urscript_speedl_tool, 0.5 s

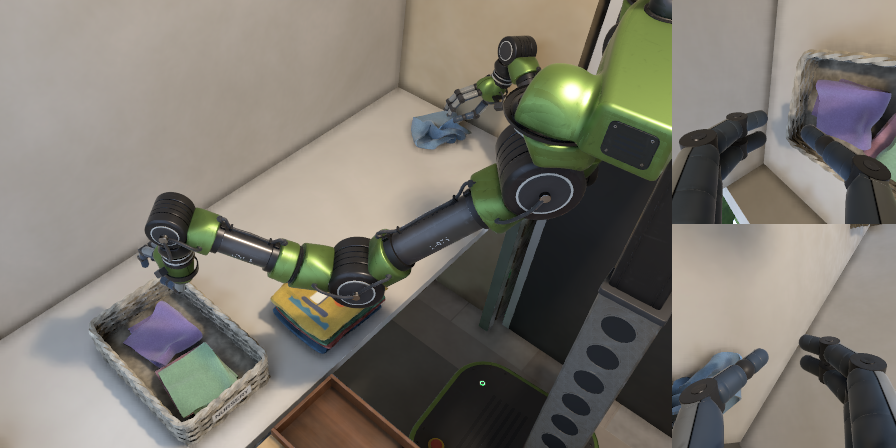R 337 1040 1442, -78 61 -11, -58 -78 -24, 30, tips 0 -24 146, 12 23 147, -12 23 147. L -354 994 835, -51 73 45, 56 68 -48, 33, tips 0 26 145, 12 -24 147, -12 -24 147. Base. Camera 2050, 1 72 70, 100 -1 0

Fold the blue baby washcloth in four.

speedl(in_tool([-0.025, -0.014, 0.024, 0.05, -0.15, 0.22]), a=5) # right
rq_move(191) # right
set_thumb([0.000, -0.002, 0.000]) # right
set_index([0.000, 0.000, 0.000]) # right
set_middle([0.000, 0.000, 0.000]) # right
speedl(in_tool([0.123, -0.036, 0.037, 0.11, 0.10, -0.20]), a=5) # left
rq_move(189) # left
set_thumb([0.000, 0.000, 0.000]) # left
set_index([0.000, 0.000, 0.000]) # left
set_middle([0.000, 0.000, 0.000]) # left
set_base([0.000, 0.000, 0.000])
